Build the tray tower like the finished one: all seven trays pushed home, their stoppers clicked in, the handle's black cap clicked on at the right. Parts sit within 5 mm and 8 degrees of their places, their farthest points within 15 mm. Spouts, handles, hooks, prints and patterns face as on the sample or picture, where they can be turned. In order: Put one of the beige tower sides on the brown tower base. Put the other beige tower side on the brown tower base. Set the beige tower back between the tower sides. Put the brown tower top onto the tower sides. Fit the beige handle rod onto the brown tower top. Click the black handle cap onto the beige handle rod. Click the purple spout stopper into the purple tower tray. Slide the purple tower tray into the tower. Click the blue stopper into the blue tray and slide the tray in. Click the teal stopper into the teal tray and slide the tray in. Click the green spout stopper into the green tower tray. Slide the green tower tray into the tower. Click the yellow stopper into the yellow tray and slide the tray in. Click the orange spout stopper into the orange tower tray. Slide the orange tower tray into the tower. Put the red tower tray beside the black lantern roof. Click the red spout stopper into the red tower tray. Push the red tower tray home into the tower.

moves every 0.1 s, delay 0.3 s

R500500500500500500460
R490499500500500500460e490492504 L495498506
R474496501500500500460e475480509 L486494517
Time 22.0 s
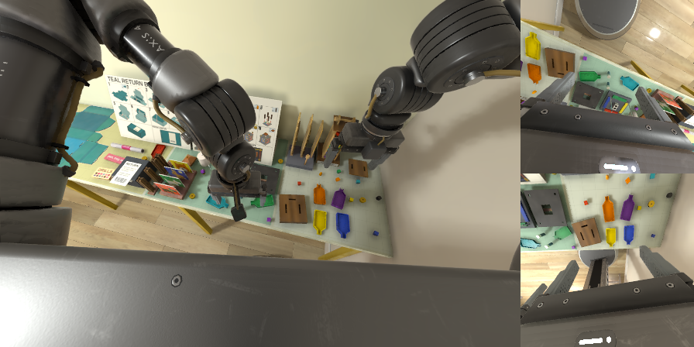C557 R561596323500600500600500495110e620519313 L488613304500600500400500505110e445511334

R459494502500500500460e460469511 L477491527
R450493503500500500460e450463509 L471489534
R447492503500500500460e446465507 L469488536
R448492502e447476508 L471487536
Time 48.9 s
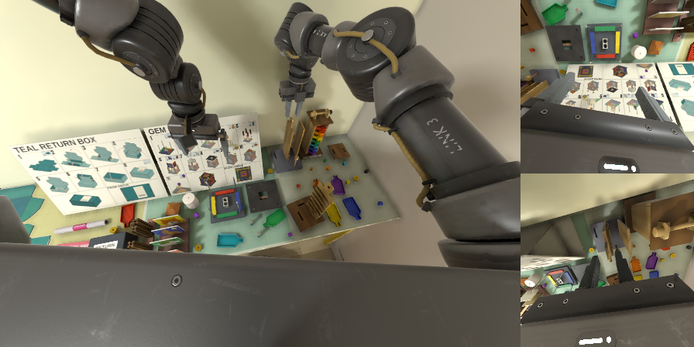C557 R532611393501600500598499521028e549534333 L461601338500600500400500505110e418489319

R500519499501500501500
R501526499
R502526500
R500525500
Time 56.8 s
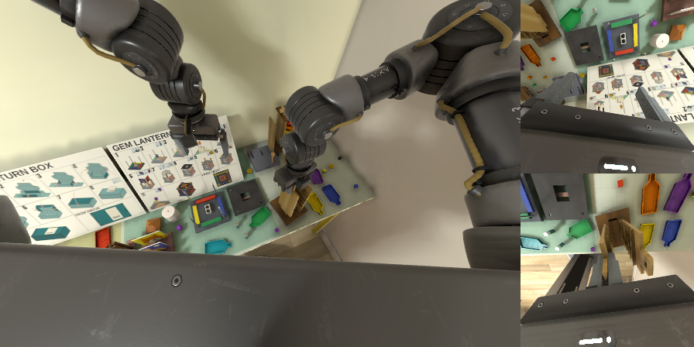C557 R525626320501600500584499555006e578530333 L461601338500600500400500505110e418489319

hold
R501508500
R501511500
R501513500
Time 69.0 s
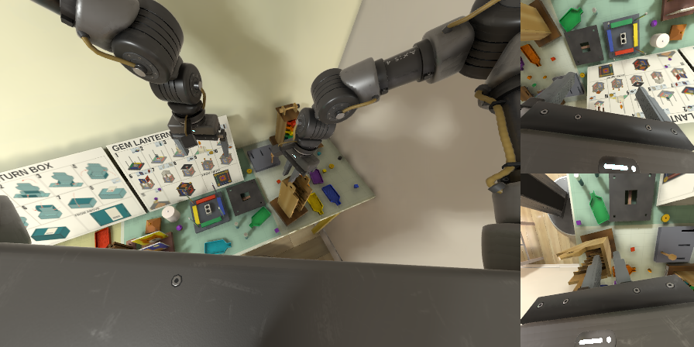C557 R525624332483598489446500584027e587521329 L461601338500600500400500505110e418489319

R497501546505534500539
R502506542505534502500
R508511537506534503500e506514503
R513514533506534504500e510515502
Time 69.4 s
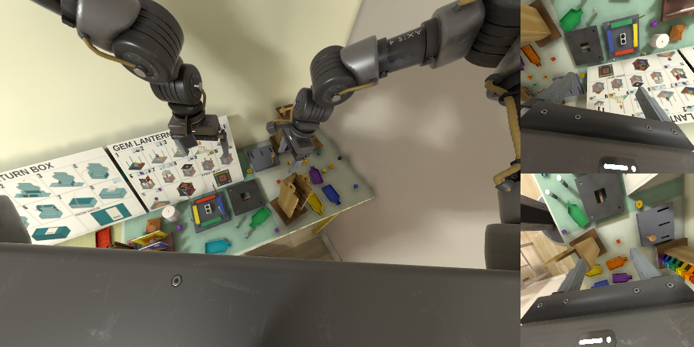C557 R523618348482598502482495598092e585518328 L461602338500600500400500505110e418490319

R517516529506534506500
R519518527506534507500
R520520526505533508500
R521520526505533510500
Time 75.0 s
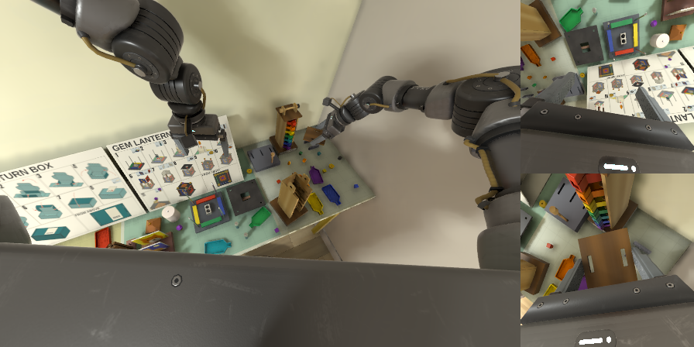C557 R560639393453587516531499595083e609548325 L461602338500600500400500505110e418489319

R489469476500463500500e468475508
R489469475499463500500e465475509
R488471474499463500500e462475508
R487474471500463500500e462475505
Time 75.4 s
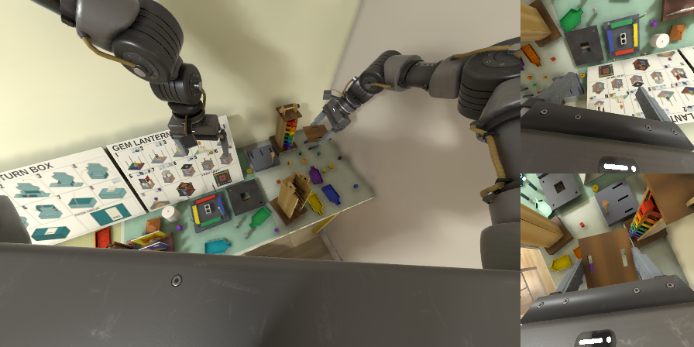C557 R556625382451587490478499598083e602538328 L461602338500600500400500505110e418489319

R487478468500463500500e463477503
R486484465499463500500e465478501
R484490462499463499500e465483501
R483496460500463499500e472487500
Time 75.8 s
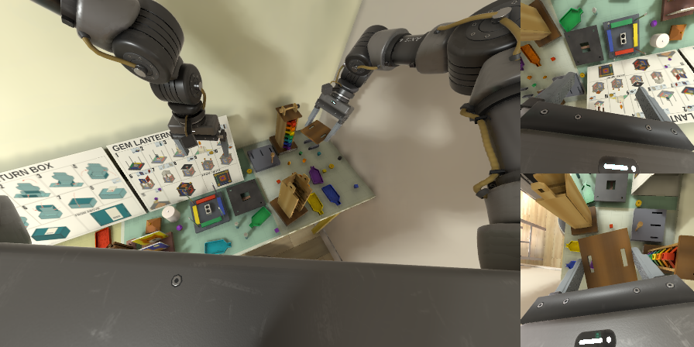C557 R552614371463587466431499573083e589527330 L461602338500600500400500505110e418489319

R483501459500463500500e476491500
R483504457499463500500e478491499
R482504455499463500500
R481504453500465500500
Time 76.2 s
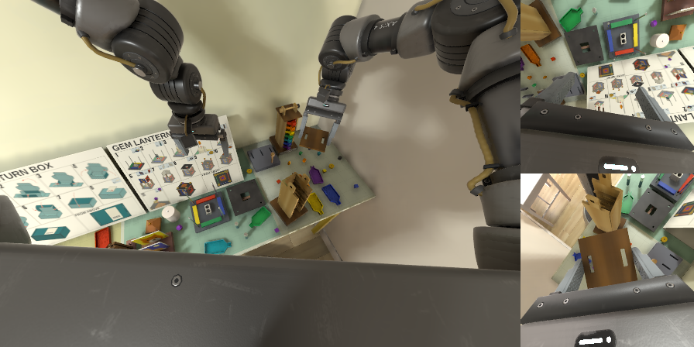C557 R546609356486587453404500527083e576520331 L461601338500600500400500505110e418489319

R480505453500467500500
R482504457500472500500
R486503465500480500500
R492501480499489500500
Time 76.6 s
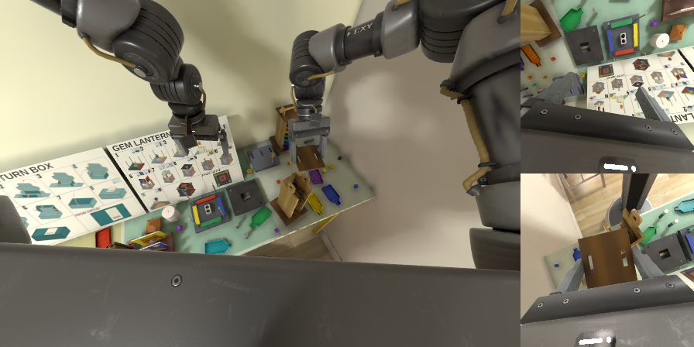C557 R538611337513587452404500474083e567515329 L461602338500600500400500505110e418490319

R497500493
hold
hold
R501504499
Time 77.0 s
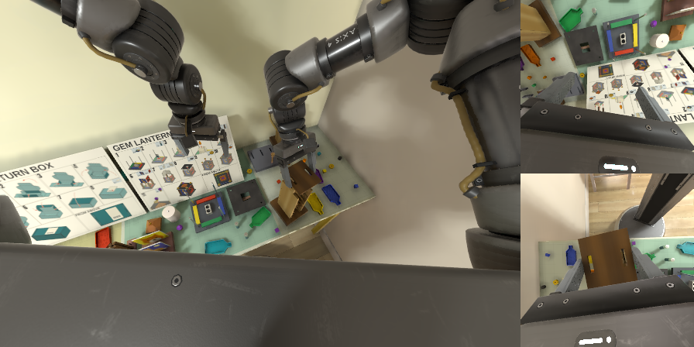C557 R532612322528587459417500445083e559513328 L461602338500600500400500505110e418490319

R502508498
R502508499
R501507500
R500506500
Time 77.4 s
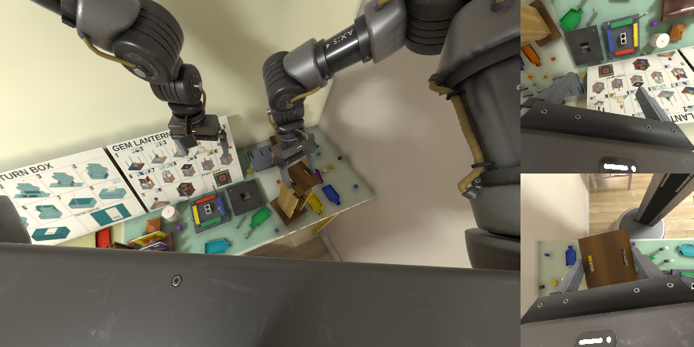C557 R532613322528586458417500445083e559513328 L461602338500600500400500505110e418490319

R500505500
R499503500501500500500
hold
hold
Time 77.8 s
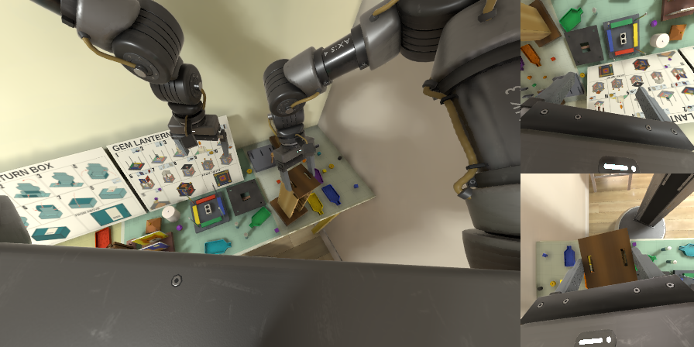C557 R533616322528586458417500445083e559516329 L461602338500600500400500505110e418490319

hold
R501507500
R500514500
R500517499
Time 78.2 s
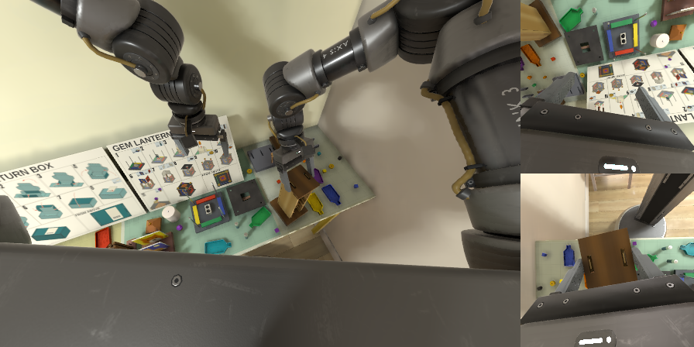C557 R532617322528587459417500445083e559516330 L461602338500600500400500505110e418490319

R500515500
R500512500
R500509500
R500505500
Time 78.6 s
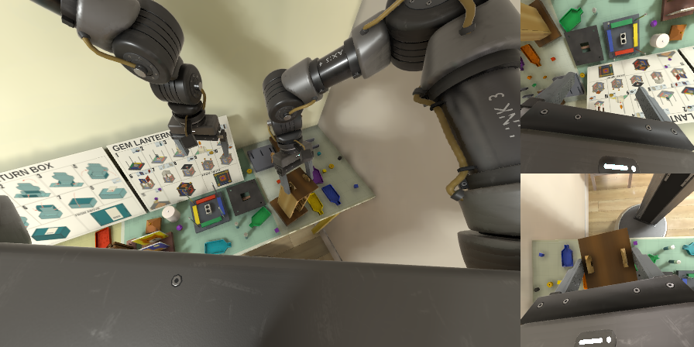C557 R533623322528587459417500445083e558521331 L461602338500600500400500505110e418490319

hold
hold
hold
R501502500
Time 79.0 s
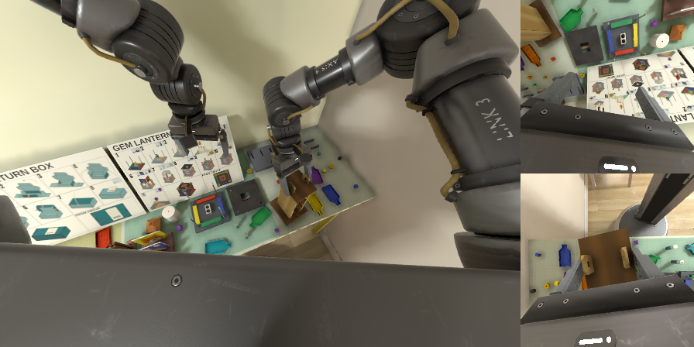C557 R532625322528587458417500445083e558523332 L461602338500600500400500505110e418490320

R501501500500500500517
hold
hold
hold
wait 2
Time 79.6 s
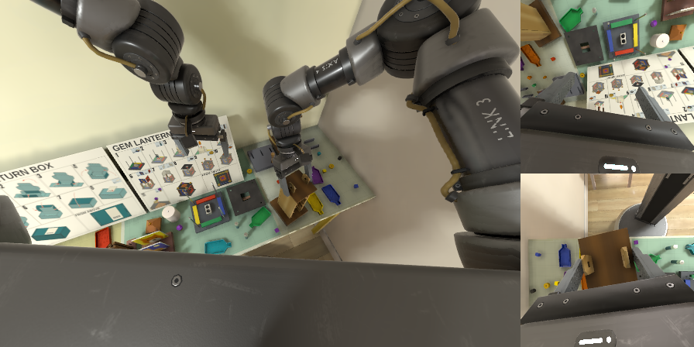C557 R533625322528587458417500445099e558523331 L461602338500600500400500505110e418490319

R500488500 L507506505500489499460e498513509
R501475500 L514512511500477499460e496528519
R508465504 L517515514499469498460e498532521
R518462508 L517515515499466498460e504526517
R530465513 L517514513499464498460e508522514
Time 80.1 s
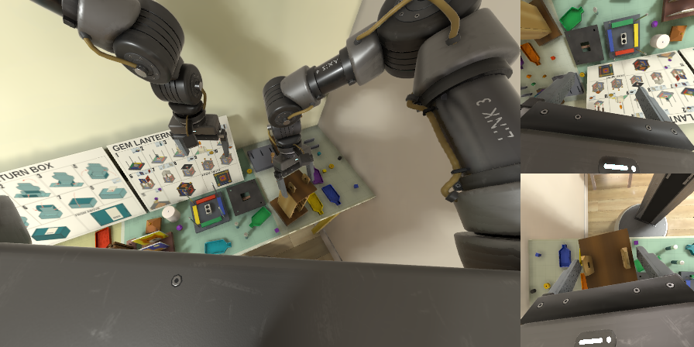C557 R533622322528587458417500445100e559519331 L463603339501600500400501494105e417495323

R540471516e524472488 L517513512499464499462e504526515
R540477516e521477489 L516512511499464498500e502526513
R533482514e516484491 L515513511499464498500
R518490508e509491494 L513512512498464498500
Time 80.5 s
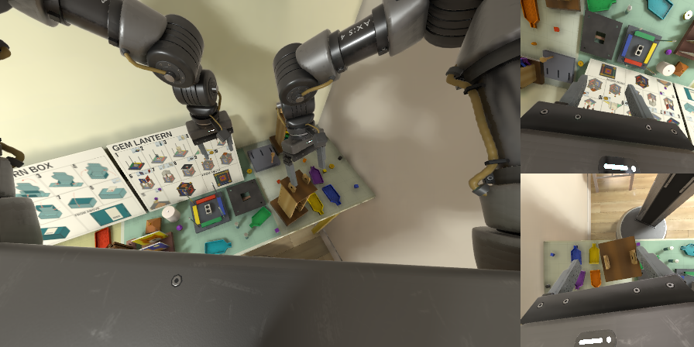C557 R542607326527587458417500445100e568506326 L470609345503600499416502446054e419506330

R506496503 L513512511498464498500
R500499500 L513511510498464498500
L513511510498464498500
L512511510497464498500
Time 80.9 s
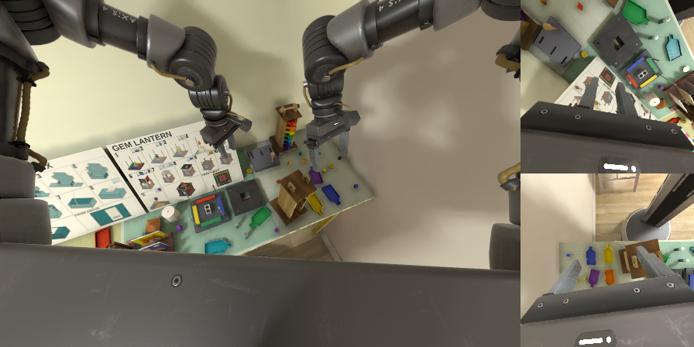C557 R553601330527587458417500445100e572502323 L475614349506600499449502414032e421512333

L512511510497465498500
L512510510496465499500
L513510509496465499500
L513510509496464498500
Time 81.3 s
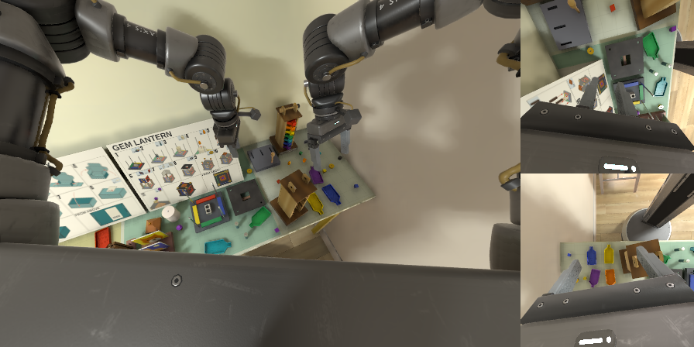C557 R553600331528587458417500445100e572501323 L481619354509600499500499400032e423520336

L512510509496464498500
L512510509496464498500e508516504
L512510510495465499500e507513503
L512510510495465499500
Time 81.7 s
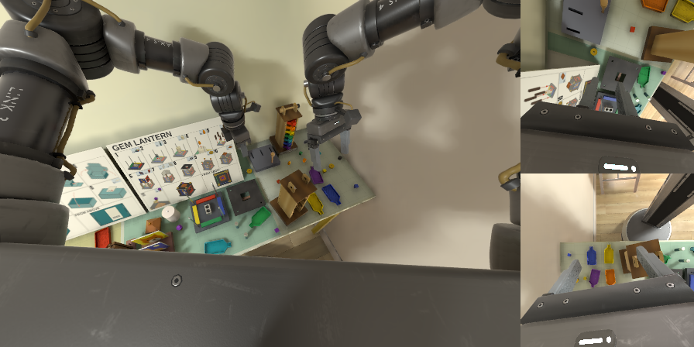C557 R553600331528587458417500445100e572501323 L486623358512599498550492413032e426528339

L512511509495465499500
L512510509495464498500e508514502
L512510510494465498500
L512510510494465499500
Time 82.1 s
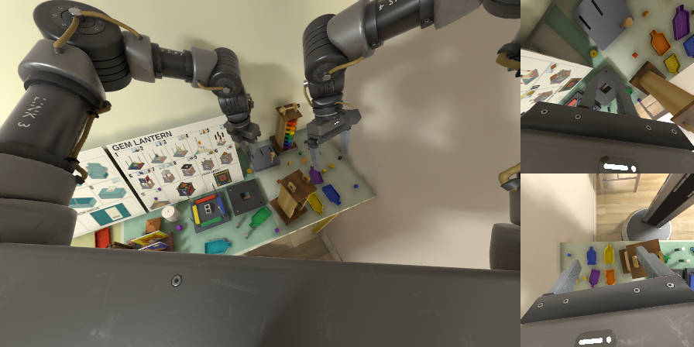C557 R553600331528587458417500445100e572501323 L491627362515599498586486451032e429534340

L513511510494465499500
L514511510493465499500
L513512511493464499500
L514512511493465498500
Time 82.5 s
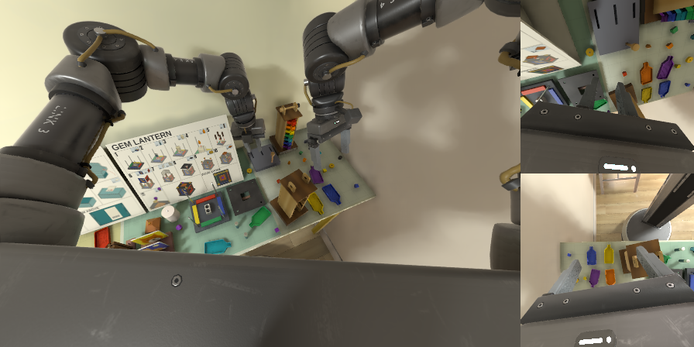C557 R553600331528587458417500445100e572501323 L497632367518598498598482508032e435543341

L514512511493465498500
L514512511492465499500
L516513512492465499500
L517514513492465499500
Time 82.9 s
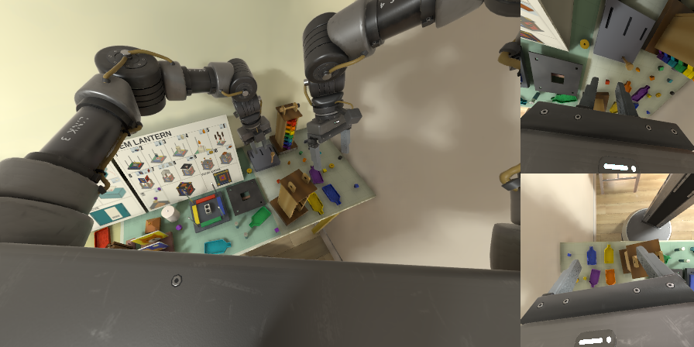C557 R553600331528587458417500445100e572501323 L502636371521598497583483553032e439549341

L517515514492466499500
L517514513493470499500
L515512512494475499500
L509507507496486500500
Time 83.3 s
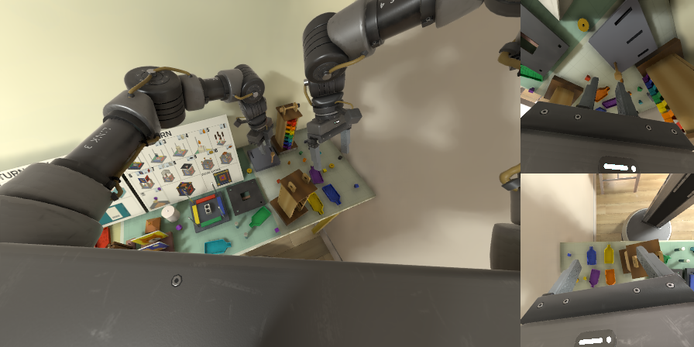C557 R553600331528587458417500445100e572501323 L509642376524597497546491589032e447558340

L503502502499495500500
L500500500
hold
hold
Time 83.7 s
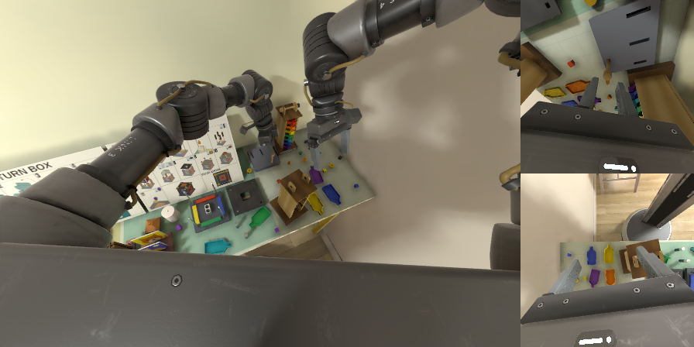C557 R553600331528587458417500445100e571501323 L515647381526597497512500599032e460563337

hold
L502510499
L503520498
L502520498
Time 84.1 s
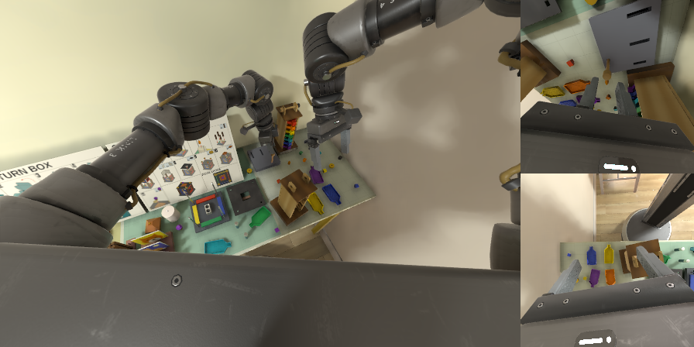C557 R553600331528587458417500445100e572501323 L515647381526596497511500599032e460563337

L501514499
L500508500
hold
hold
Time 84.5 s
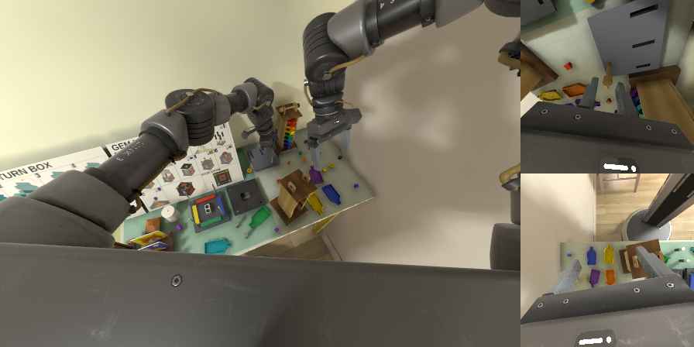C557 R553600331528587458417500445100e571501323 L515654380526597497511500599032e463567336

hold
L500499500500500500468
hold
hold
hold
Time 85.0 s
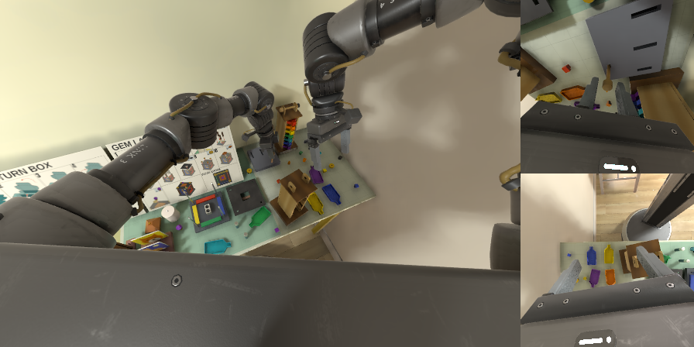C557 R553600331528587458417500445100e572501323 L516655381526596497511500599032e463568335

hold
hold
hold
hold
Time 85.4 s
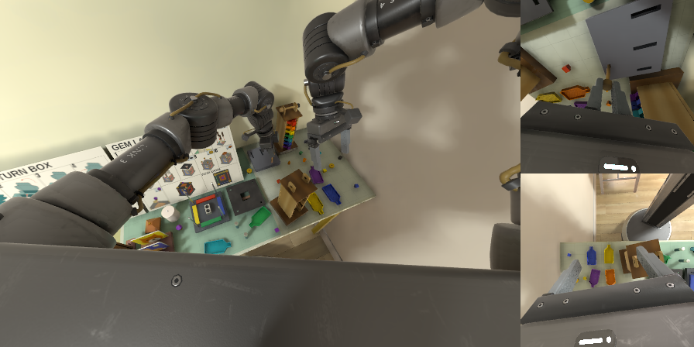C557 R553600331528587458417500445100e572501323 L516655380526596497511500599016e463568335

R506508507505509496460 L500490500
R513517515511519492460 L500479500
R516521519514525489460 L500472500
R517521520515527488460 L500473499
R516520519516529488466 L500482499
R514519517516529489500 L499493500
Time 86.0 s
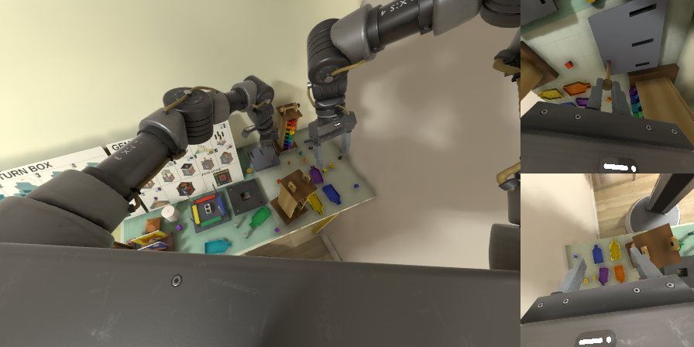C557 R557605336527589463407515466066e575505325 L516648381526596497511500599016e460564337

R513518517516529490500
R513517516516530491500e511512504 L500500500
R513517516516530492500
R513517515517531492500
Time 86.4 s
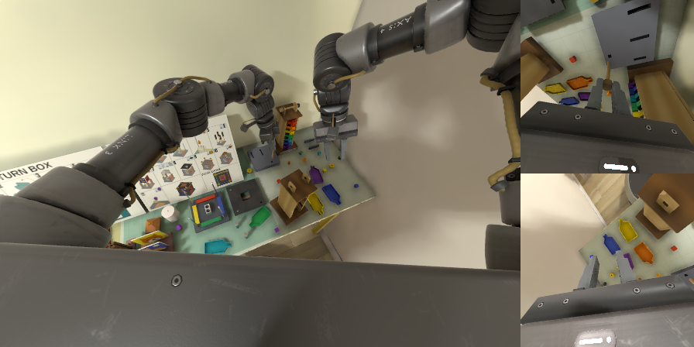C557 R563613343528591471405531507032e579511327 L516643381526596497511500599016e459561338

R512516514517531492500
R512515514517531493500
R512515515516531495500
R511515514516531496500
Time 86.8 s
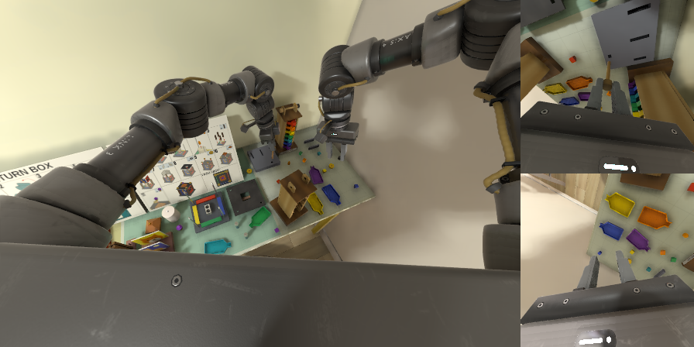C557 R569622350529594482428534560032e585519329 L516644380526596497511500599016e459561338

R511515514517531496500
R511515513517531496500e508512501
R511514513516531498500
R511514513516531499500
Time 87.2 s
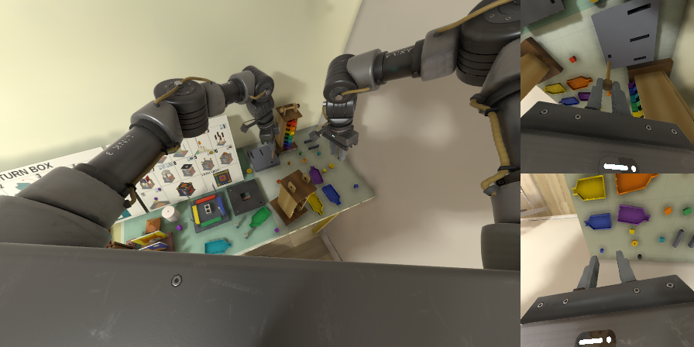C557 R573627355529595490460522589032e589524329 L516644380526596497511500599016e459561338

R511515513517531499500
R511515514517531500500
R511515514517531501500
R511514513517531502500e511514498
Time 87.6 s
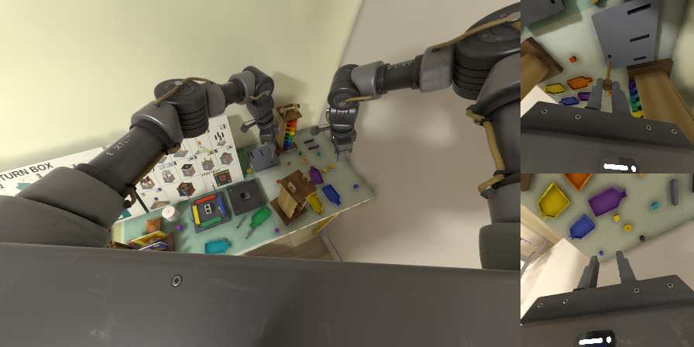C557 R578634361529596499505499600032e594530330 L516644381526596497511500599016e459561338

R511514513516531503500e510514498
R512515514516531504500e512517497
R512516514517531504500e511519497
R512515514517531505500e510517497
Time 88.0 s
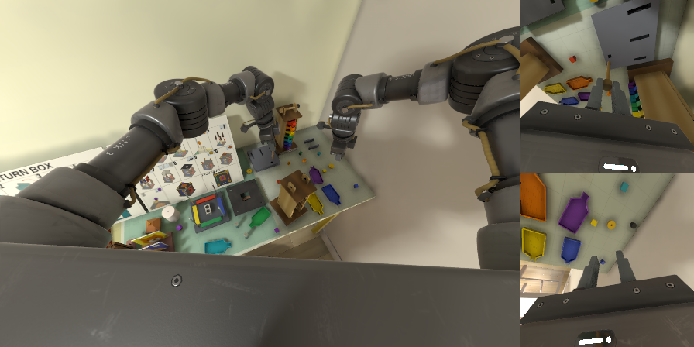C557 R583640367530595509549476584032e598537329 L516644380526596497511500599016e459561338

R512515515517531506500e511518496
R512516515517530507500e511518496
R513517515517530507500 Le500498501
R513517516517530508500
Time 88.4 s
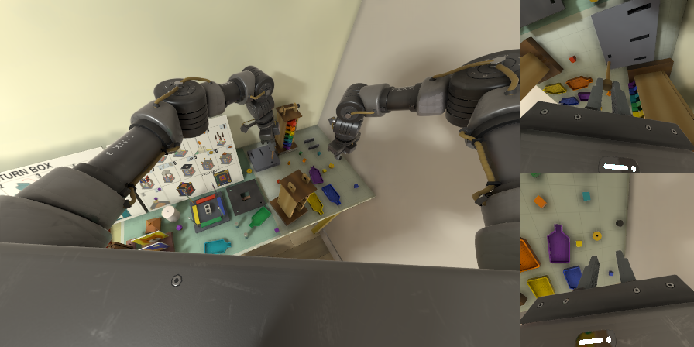C557 R589648374530593520584465540032e604547328 L516644381526596497511500599016e459561338

R513517517517530509500
R515520516517529510500
R515520519517528511500e512529490
R515521519516528511500e510533489
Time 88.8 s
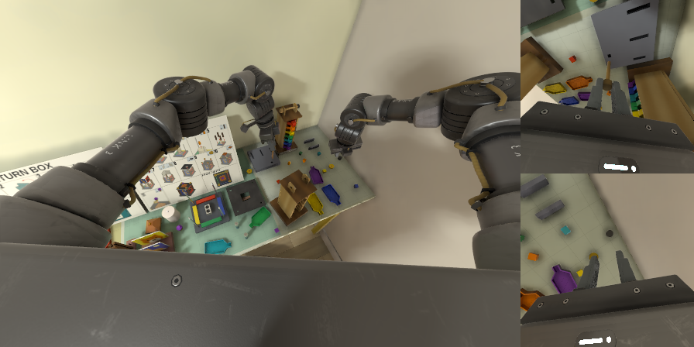C557 R594654380530591528595470497032e607552326 L516644381526596497512500599016e459560338

R515520518515525510500e508531489
R513517516512520508500e505527490
R509510510507511505500e503518493
R503503503503503502500
